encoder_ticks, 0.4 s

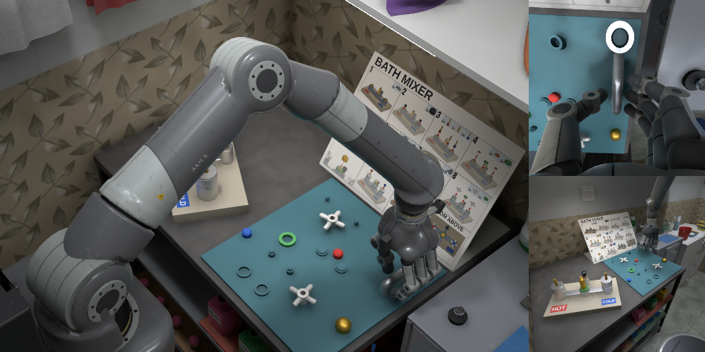R joints -6 57 -28 89 21 51 43, 653 -137 59, 0 1 -100, -5 -100 -1, 30, tips 0 -28 176, 30 25 178, 0 25 178, -30 25 178. Torso joints 878. Base. Camera -219 -719 1343, 47 53 -71, 75 -66 0
1979,2691,1733,3055,2291,2628,2536,30,0,-28,176,30,25,178,0,25,178,-30,25,178,878,0,0,2048

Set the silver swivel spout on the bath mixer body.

1979,2691,1733,3056,2292,2626,2536,18,0,-22,176,30,20,178,0,19,178,-30,19,178,878,0,0,2048
